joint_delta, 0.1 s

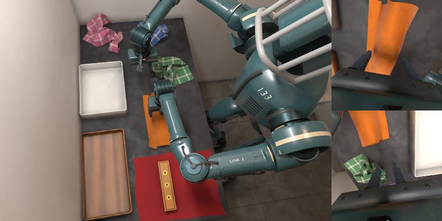R joints 96 52 -101 103 94 -86 -41, 450 -250 127, -6 -1 -100, 100 1 -6, 33. L joints 76 4 -90 88 -104 89 -6, 401 -65 58, -1 0 -100, -100 -1 1, 83. Torso joints 320. Camera 511 372 1063, -12 -40 -91, -99 15 6

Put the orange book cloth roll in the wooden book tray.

R500500500500500500500501 L488497489490488486497500
